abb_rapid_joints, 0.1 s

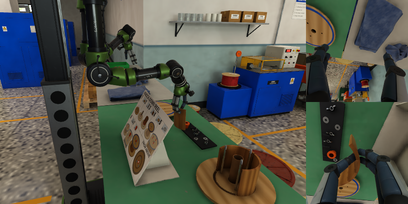R joints 3 -8 104 15 -62 155, 464 -219 980, -5 -2 -100, -95 -32 5, 0, tips 0 -8 145, 12 9 146, -12 9 147. L joints 23 -11 135 -43 -96 -112, 363 427 1159, 21 15 -97, -20 97 11, 126, tips 0 75 145, 12 -74 147, -12 -74 147. Torso joints 844. Base. Camera -3 -1047 1385, 33 87 -36, 94 -35 1
T_ROB_R: MoveAbsJ [3.0,-8.3,104.3,14.6,-61.9,155.3], vmax, fine, tool0;
T_ROB_R: g_MoveTo 0.0;
T_ROB_R: Set_thumb [0.0,-7.9,144.6];
T_ROB_R: Set_index [11.5,9.0,146.0];
T_ROB_R: Set_middle [-11.5,9.3,147.0];
T_ROB_L: MoveAbsJ [22.6,-11.4,134.8,-42.6,-96.2,-111.9], vmax, fine, tool0;
T_ROB_L: g_MoveTo 126.1;
T_ROB_L: Set_thumb [0.0,75.2,145.4];
T_ROB_L: Set_index [11.5,-74.1,146.5];
T_ROB_L: Set_middle [-11.5,-74.1,146.5];
Set_torso [843.5];
Set_base [0.0,0.0,0.0];

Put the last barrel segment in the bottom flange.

T_ROB_R: MoveAbsJ [7.8,-8.7,104.4,17.6,-63.0,149.9], vmax, fine, tool0;
T_ROB_R: Set_thumb [0.0,22.3,124.7];
T_ROB_R: Set_index [11.5,-14.6,133.5];
T_ROB_R: Set_middle [-11.5,-17.6,132.1];
Set_base [-0.1,-0.2,0.0];
